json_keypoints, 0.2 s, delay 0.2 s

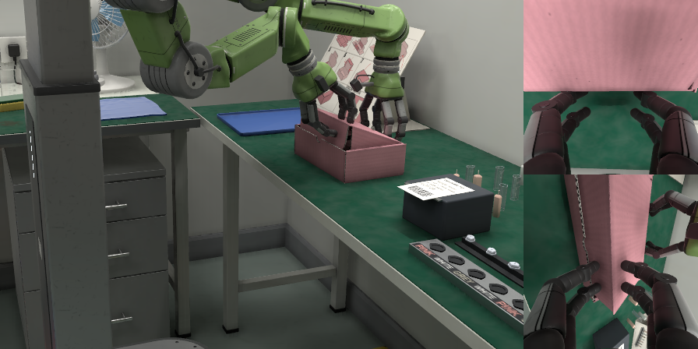R 456 -52 867, 55 2 -84, 84 3 55, 29, tips 19 -23 146, 18 22 146, -18 23 146, -18 -23 146. L 612 19 809, 0 0 -100, -2 100 0, 64, tips 19 40 147, 18 -40 147, -18 -39 147, -18 39 147. Base. Camera -285 -1436 1281, 36 88 -32, 93 -37 2
{"right": {"points": [390.0, -54.3, 967.8, 435.2, -52.3, 854.0, 476.1, -50.8, 880.8], "thumb": [18.8, -22.7, 146.0], "index": [18.4, 22.2, 146.0], "middle": [-18.4, 23.1, 146.1], "ring": [-18.4, -22.8, 146.1]}, "left": {"points": [612.6, 18.4, 929.1, 611.5, 60.4, 809.2, 613.4, -23.3, 809.1], "thumb": [18.5, 39.7, 146.7], "index": [18.4, -40.0, 147.2], "middle": [-18.4, -39.0, 146.9], "ring": [-18.4, 39.3, 146.8]}, "base": [0.0, 0.0, 0.000]}

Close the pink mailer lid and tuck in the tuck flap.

{"right": {"points": [381.2, -54.1, 955.3, 421.7, -52.4, 839.6, 464.5, -50.7, 865.5], "thumb": [18.8, -23.7, 146.0], "index": [18.4, 22.4, 146.3], "middle": [-18.4, 22.9, 146.3], "ring": [-18.4, -23.7, 146.1]}, "left": {"points": [611.8, 17.7, 928.8, 610.8, 60.6, 808.9, 612.3, -25.2, 808.8], "thumb": [18.5, 39.6, 146.7], "index": [18.4, -41.4, 146.8], "middle": [-18.4, -39.2, 146.9], "ring": [-18.4, 39.1, 146.8]}}
